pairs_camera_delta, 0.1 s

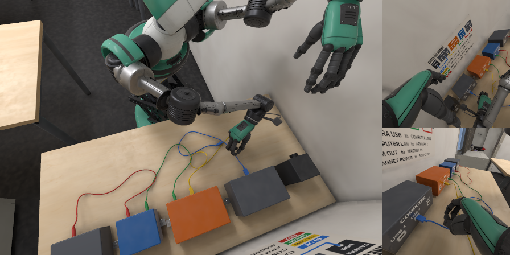R 210 103 742, 12 82 55, -92 30 -24, 0, tips 19 59 113, 21 74 119, 4 60 103, -9 33 68, -20 34 62. L 273 -139 417, -7 51 86, 5 -86 51, 96, tips 15 12 123, 21 -106 124, 4 -106 125, -13 -107 122, -28 -104 102. Base. Camera 1516, 6 -44 -90

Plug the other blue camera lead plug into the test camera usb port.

R: position x=-15 y=-9 z=+0 rotation rx=+1.2 ry=-7.1 rz=-9.8 grip=+1 thumb thumb_x=+0 thumb_y=-1 thumb_z=+2 index index_x=+0 index_y=+2 index_z=+1 middle middle_x=+0 middle_y=+8 middle_z=+5 ring ring_x=+0 ring_y=+0 ring_z=-1 little little_x=+1 little_y=+0 little_z=+0 | L: position x=-1 y=+0 z=+0 | base forward=+0 left=+0 turn_left=+0.0
